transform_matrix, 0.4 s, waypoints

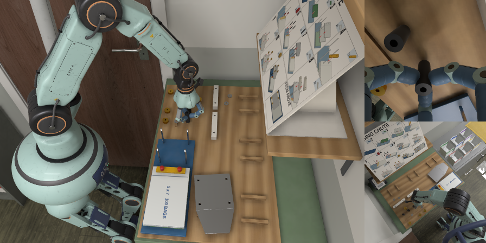R 367 195 48, 0 0 -100, 50 -87 0, 12, tips 0 -16 132, 11 7 132, -12 7 132. Base. Camera 482 -574 932, -12 64 -76, 99 11 -6
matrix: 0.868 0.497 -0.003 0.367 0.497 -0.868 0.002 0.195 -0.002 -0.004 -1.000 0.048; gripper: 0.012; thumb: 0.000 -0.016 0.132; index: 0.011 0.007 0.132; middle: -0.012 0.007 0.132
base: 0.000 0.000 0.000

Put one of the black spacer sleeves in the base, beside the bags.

matrix: 0.867 0.498 -0.007 0.322 0.498 -0.867 -0.002 0.084 -0.007 -0.002 -1.000 0.116; gripper: 0.000; thumb: 0.000 -0.012 0.129; index: 0.005 0.003 0.128; middle: -0.005 0.003 0.128
